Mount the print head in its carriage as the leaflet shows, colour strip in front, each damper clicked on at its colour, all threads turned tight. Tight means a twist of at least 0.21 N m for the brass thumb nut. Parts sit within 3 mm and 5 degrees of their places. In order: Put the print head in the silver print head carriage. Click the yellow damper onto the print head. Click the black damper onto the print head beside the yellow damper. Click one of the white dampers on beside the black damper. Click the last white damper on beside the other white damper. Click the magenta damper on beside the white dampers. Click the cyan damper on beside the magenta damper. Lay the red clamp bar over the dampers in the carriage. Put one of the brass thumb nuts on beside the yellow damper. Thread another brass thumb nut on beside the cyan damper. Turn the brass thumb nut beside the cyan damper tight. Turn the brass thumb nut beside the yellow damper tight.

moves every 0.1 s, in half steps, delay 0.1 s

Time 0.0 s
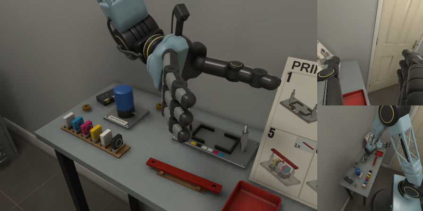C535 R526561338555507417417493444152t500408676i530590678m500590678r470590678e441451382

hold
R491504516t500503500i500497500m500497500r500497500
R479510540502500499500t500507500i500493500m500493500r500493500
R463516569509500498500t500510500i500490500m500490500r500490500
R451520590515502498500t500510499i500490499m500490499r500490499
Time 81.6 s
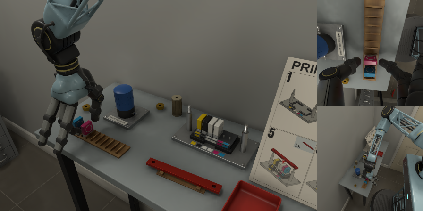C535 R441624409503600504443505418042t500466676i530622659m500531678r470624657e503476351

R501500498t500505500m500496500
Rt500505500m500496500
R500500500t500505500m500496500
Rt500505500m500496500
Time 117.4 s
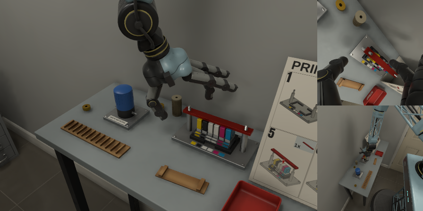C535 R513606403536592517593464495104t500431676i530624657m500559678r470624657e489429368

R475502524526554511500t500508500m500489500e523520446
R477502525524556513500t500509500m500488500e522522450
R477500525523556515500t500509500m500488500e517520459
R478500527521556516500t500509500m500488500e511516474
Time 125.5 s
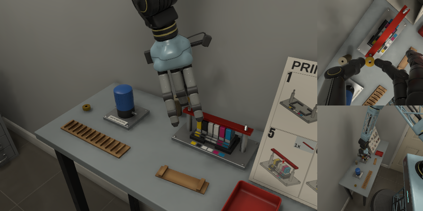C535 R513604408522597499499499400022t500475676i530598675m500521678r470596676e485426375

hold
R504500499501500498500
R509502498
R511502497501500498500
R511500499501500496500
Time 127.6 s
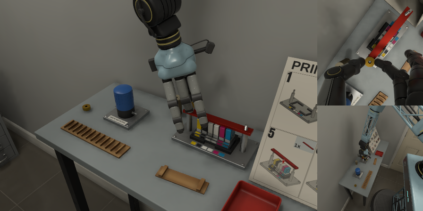C535 R516609407525597499499500400022t500476675i530596676m500520678r470596676e488431373

Ri500499501
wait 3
Rt500506498m500491497
Rt500502499m500497499
Rt500499500m500501500
hold
Rt500499500
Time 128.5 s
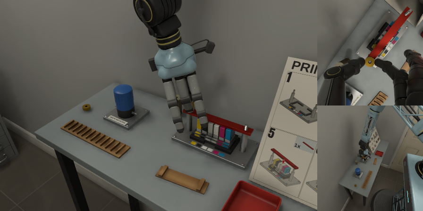C535 R516609407525597499499500400025t500474675i530595677m500522678r470594676e488431374

R500496500t500499500m500501500
R498480499t500496500m500503500
R494462500500498500500t500491500i500511494m500509500r500511494
R470458502504488499500t500489500i500517491m500512500r500517491
R445464506509478498500i500519489m500510500r500517490
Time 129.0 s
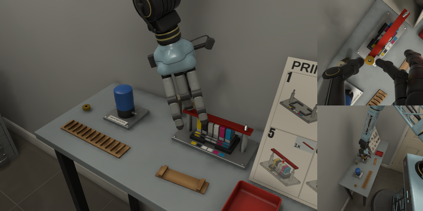C535 R515603408525597500501500400036t500469675i530600674m500527678r470600673e486425372

R431476504512470495500i500516489r500515490
R426488505512468495500i500512491r500513491
R436500508510474494500i500509492r500510493
R452510508507484498500i500506495r500506495
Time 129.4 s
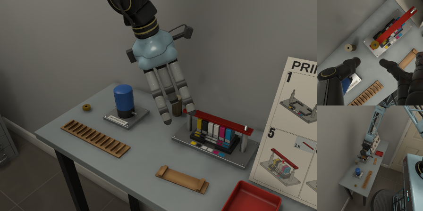C535 R500599409527596513522507403050t500462675i530621661m500535678r470620661e490426357

R474512505504492499500
Ri500504496r500502498
Ri500502498r500504496
hold
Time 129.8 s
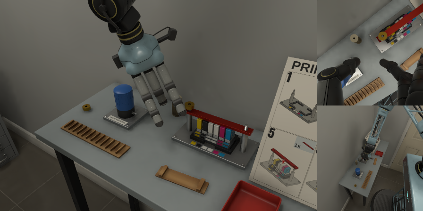C535 R496601410527595516527509404050t500462675i530623658m500535678r470621660e492429354

Rt500500501i500503497
Rt500496503i500501499m500505502r500501499
Rt500480505i500492506m500520504r500494504
Rt500465505i500485511m500533504r500482512
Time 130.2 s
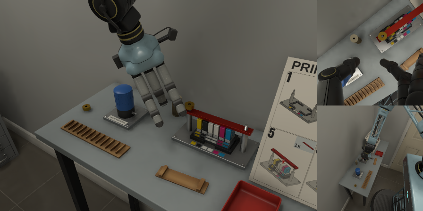C535 R496601410527595517527509404062t500457678i530619662m500542680r470619662e492429354

Rt500454499i500478514m500545499r500475515
Rt500461495i500485509m500532497r500481510
Rt500477495i500493503m500520496r500492503
Rt500489496m500509497r500500498
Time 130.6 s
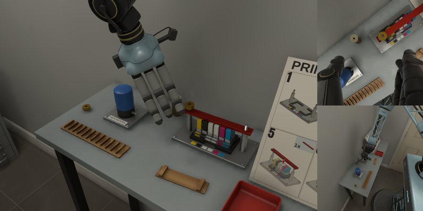C535 R496601410527595517527509404152t500410677i530591680m500587679r470588681e492429354

Ri500504497r500502498
Rt500498499i500499498m500501499r500501497
R491500504t500503499i500496498m500497500r500497498
R476500512t500507500i500492498m500493500r500494499
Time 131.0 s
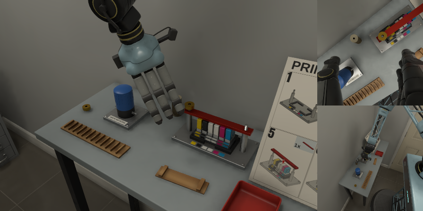C535 R495601410527595517527509404152t500409676i530587680m500588678r470588679e492429354

R461498521500496500500t500509500i500492498m500491500r500491500
R451498528498492499500t500510500i500492499m500490500r500491500
R442498532499486498500t500509499i500491499m500490499r500490499e497508532
R434498536499480498500t500508499i500490499m500489499r500490499e496510536
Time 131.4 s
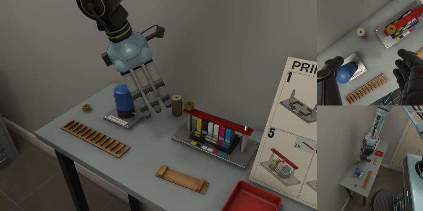C535 R485600415527595518533508406131t500421676i530576678m500575678r470576679e491430360

R432498536497474495500t500506500i500490500m500489500r500490500e498510539
R430498537497468495500t500506500i500490500m500490500r500490500e494510546
R430500537500464494500t500507500i500489500m500489500r500489500
R430498537502462492500t500508500i500489500m500489500r500489500
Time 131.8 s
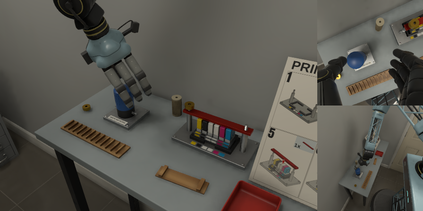C535 R468600424526594523557505418107t500430676i530561678m500560678r470561678e490432369

R430498537502464492500t500509499i500489500m500489500r500489500
R432500538500464494500t500509499i500489500m500489500r500489500
R432506538495464497500t500510500i500488500m500488500r500488500
R432508538490464497500t500510500i500488500m500488500r500488500
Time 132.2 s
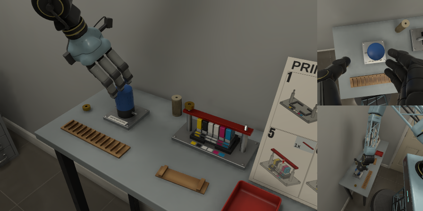C535 R455600431523593528575501434087t500438676i530549678m500548678r470549678e486434382

R434514538485466500500t500511500i500488500m500488500r500488500
R436520539480466505500t500510500i500488500m500489500r500489500e446490593
R443526534477468508500t500510500i500495500m500495500r500495500e443492590
R453532529477470508500t500511500i500495500m500496500r500495500e436494592
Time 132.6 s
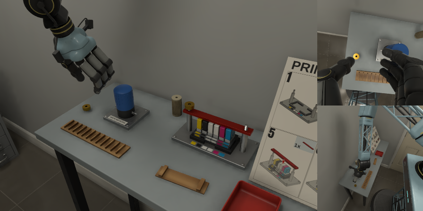C535 R440605439514597519591496458061t500451676i530536678m500536678r470537678e475433401

R460540526477472510500t500512500e439504587
R464550526476476512500t500507500i500499500m500499500r500499500e443520582
R471556521476480512500t500506499i500496499m500496499r500495499e443528580
R480558513481486509500t500501500i500499500m500499500r500499500e442532578
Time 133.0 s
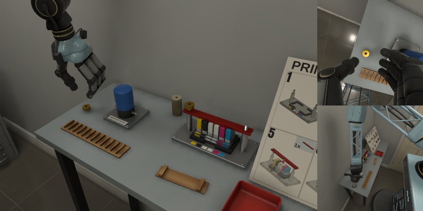C535 R433615443505600506596497473051t500460676i530534678m500534678r470534678e463437419

R489550510488492507500t500504500e450528563
R495540505495496505500t500506499i500498500m500498500r500498500e471528540
R500526500498498501500t500500501i500501500m500501500r500501500e491522518
R501512498t500501500
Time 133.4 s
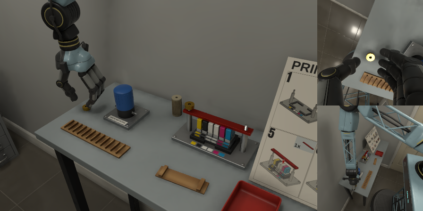C535 R431624444501600500597499477045t500464675i530532678m500532678r470532678e456443428

hold
R500500500
R500500500t500501500
R500502500
R500506500
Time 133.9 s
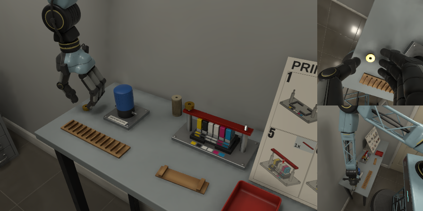C535 R431625444501600500597499477047t500463676i530534678m500534678r470534678e457444428

R502510499
R502510499
R500510500
R498512499
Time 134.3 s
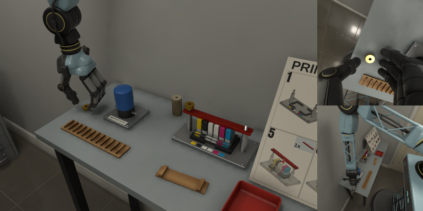C535 R432627444501600500597499477047t500464676i530534678m500534678r470534678e458446429

R500512500
R500510500
R500510500
R500508500
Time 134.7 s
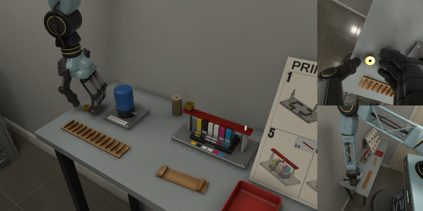C535 R432629444501600500597499477047t500464676i530534678m500534678r470534678e459449429

R500508500
R500506500
R498506499
R498506499
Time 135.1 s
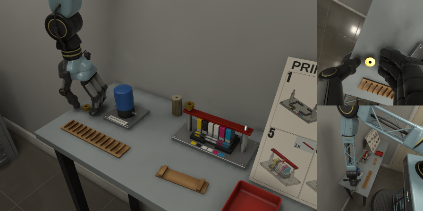C535 R432631444501600500597499477047t500464676i530534678m500534678r470534678e459450429

R500508500
R500500500
hold
R500500500
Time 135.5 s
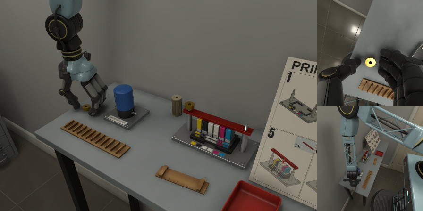C535 R432631444501600500597499477046t500464676i530534678m500534678r470534678e459450429

hold
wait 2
Rt500503500i500497500m500497500r500497500
R501502498t500506500i500494500m500494500r500493500
Rt500510500i500490500m500490500r500490500
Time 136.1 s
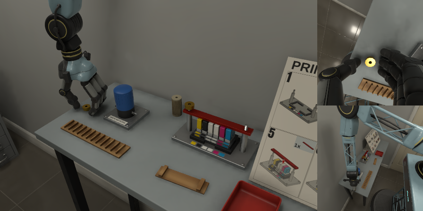C535 R431631444501600500597499477043t500465676i530531678m500531678r470531678e459450429

Rt500512500i500489500m500489500r500489500
Rt500512500i500489500m500489500r500489500
Rt500506500i500495500m500495500r500495500
Rt500499500i500496500m500501500r500496500
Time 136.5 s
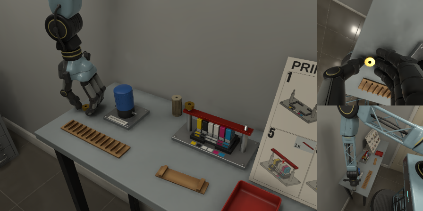C535 R431631444501600500597499477024t500475676i530519678m500522679r470519678e459450429

Rt500504498i500500499m500497498r500500499
Rt500509497i500498499m500494498r500498499
Rt500513495i500496498m500492497r500496498
Rt500512496m500492498
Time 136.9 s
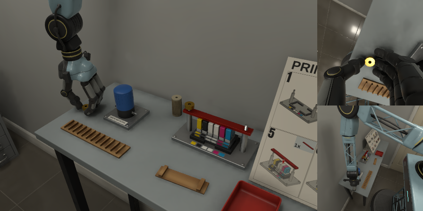C535 R432631444501600500597499477022t500477675i530517677m500523678r470517677e459450429

Rt500510497m500491497
Rt500508498
Rm500489497r500499500
R500496500i500499500
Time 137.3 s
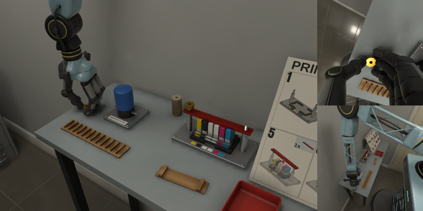C535 R432631444501600500597499477022t500478675i530515676m500523678r470515676e459450429

R502474501
R504446499500498500500
R512418493505496497500t500508497i500499500m500487496r500499500
R527404484510492494500
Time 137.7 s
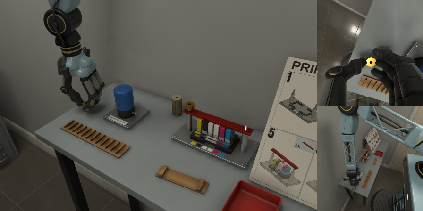C535 R433621444502600501598498479022t500479675i530514676m500524678r470514676e458439426

R547410471513486491500
R559422464513482489500e556436399
R573434460514476485500e561452390
R588446451513472481500e556460391
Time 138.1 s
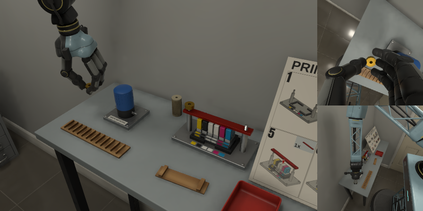C535 R443604438508599511599493489022t500479675i530513676m500524678r470513676e468425406

R598460444513468476500e550474398
R600470444509466473500e543484408
R602480445503468472500e532490426
R602488443499468473500e521492446
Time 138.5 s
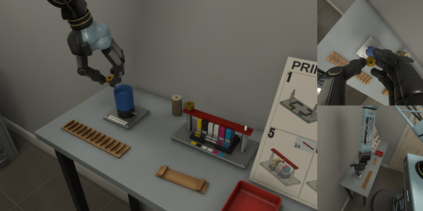C535 R464596427521595522596476512022t500479675i530513676m500524678r470513676e477420387

R604496443494468478500e510490463
R606500444486470482500e502488478
R606502444481470487500e494486492
R606504446479468492500
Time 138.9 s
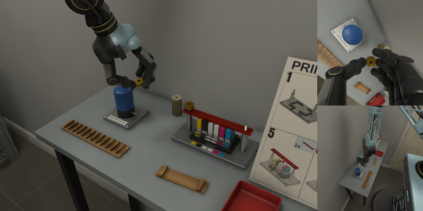C535 R487596415530593522586463536022t500479675i530513676m500524678r470513676e478417380

R608506446477468502500
R608506446473468507500
R610504447474468512500
R608506446477470517500
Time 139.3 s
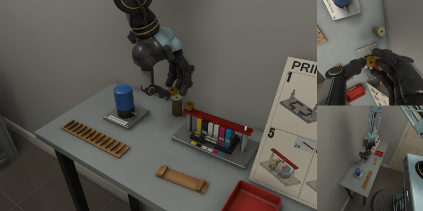C535 R510597404524596513574473562022t500479675i530513676m500524678r470513676e478417381

R610508445480472520500
R610510445484476521500
R607510448488482520500
R601512448491488516500
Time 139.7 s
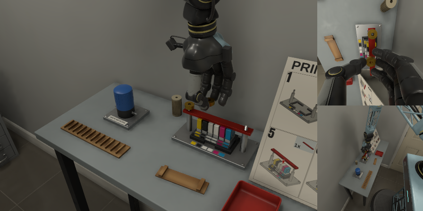C535 R534599392508600503562493578022t500479675i530513676m500524678r470513676e486425373

R580518455495492509500
R556524470499496504500
R529518485t500507498m500486496
hold
